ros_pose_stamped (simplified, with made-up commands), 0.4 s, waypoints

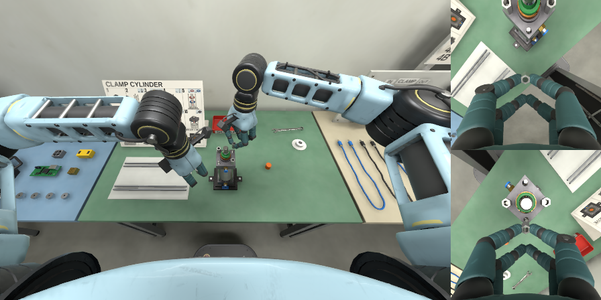R 452 -41 218, -6 6 -100, 71 70 0, 7, tips 19 -12 130, 19 12 130, -19 6 128, -19 -6 128. L 326 94 226, 7 -6 -100, -72 -70 0, 7, tips 19 11 130, 19 -12 130, -19 -5 128, -19 7 128. Base. Head 0 54. Camera 127 1 618, 58 0 -81, 0 -100 0
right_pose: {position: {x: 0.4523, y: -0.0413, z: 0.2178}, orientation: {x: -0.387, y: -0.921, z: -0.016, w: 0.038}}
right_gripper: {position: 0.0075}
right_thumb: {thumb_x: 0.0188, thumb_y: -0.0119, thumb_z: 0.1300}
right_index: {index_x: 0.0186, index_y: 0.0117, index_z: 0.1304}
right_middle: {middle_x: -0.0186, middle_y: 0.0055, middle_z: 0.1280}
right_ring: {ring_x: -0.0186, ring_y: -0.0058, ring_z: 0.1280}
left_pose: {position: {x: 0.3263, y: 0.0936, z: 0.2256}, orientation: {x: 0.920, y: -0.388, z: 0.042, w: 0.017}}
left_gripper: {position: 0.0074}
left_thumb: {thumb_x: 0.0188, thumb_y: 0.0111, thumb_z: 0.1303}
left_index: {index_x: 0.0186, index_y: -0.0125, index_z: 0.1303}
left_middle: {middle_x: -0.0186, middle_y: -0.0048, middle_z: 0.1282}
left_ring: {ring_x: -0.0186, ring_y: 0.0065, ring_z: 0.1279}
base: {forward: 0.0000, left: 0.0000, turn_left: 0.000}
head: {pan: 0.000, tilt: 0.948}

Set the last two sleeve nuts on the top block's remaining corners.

right_pose: {position: {x: 0.4510, y: -0.0369, z: 0.2172}, orientation: {x: -0.388, y: -0.921, z: -0.019, w: 0.039}}
right_gripper: {position: 0.0000}
right_thumb: {thumb_x: 0.0188, thumb_y: -0.0018, thumb_z: 0.1258}
right_index: {index_x: 0.0186, index_y: -0.0063, index_z: 0.1219}
right_middle: {middle_x: -0.0186, middle_y: -0.0058, middle_z: 0.1220}
right_ring: {ring_x: -0.0186, ring_y: 0.0055, ring_z: 0.1221}
left_pose: {position: {x: 0.3257, y: 0.0926, z: 0.2260}, orientation: {x: 0.920, y: -0.389, z: 0.041, w: 0.018}}
left_gripper: {position: 0.0000}
left_thumb: {thumb_x: 0.0188, thumb_y: 0.0004, thumb_z: 0.1255}
left_index: {index_x: 0.0186, index_y: 0.0053, index_z: 0.1218}
left_middle: {middle_x: -0.0186, middle_y: 0.0062, middle_z: 0.1222}
left_ring: {ring_x: -0.0186, ring_y: -0.0045, ring_z: 0.1224}
base: {forward: 0.0001, left: 0.0000, turn_left: 0.000}
